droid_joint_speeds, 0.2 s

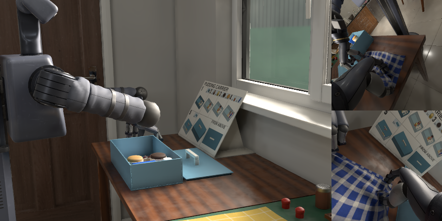R joints 69 -2 -91 83 32 -88 93, 526 116 16, 0 0 -100, 99 -10 0, 46, tips 15 16 124, 23 77 125, 7 77 125, -10 40 66, -22 39 59. L joints 60 40 -57 56 97 -106 -117, 533 319 15, 0 0 -100, 66 75 0, 47, tips 15 -16 124, 23 -78 125, 6 -77 125, -10 -41 66, -21 -39 60. Torso joints 614. Base. Camera -189 -1437 508, 45 87 -19, 89 -46 -3

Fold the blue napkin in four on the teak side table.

[0.01, 0.00, 0.01, -0.02, 0.01, 0.01, -0.02, 0.52, 0.000, 0.000, 0.000, 0.000, 0.000, 0.000, 0.000, 0.000, 0.000, 0.000, 0.000, 0.000, 0.000, 0.000, 0.000, 0.02, -0.02, 0.00, -0.06, -0.01, -0.01, -0.04, 0.51, 0.000, 0.000, 0.000, 0.000, 0.000, 0.000, 0.000, 0.000, 0.000, 0.000, 0.000, 0.000, 0.000, 0.000, 0.000, 0.000, 0.000, 0.000, 0.00]
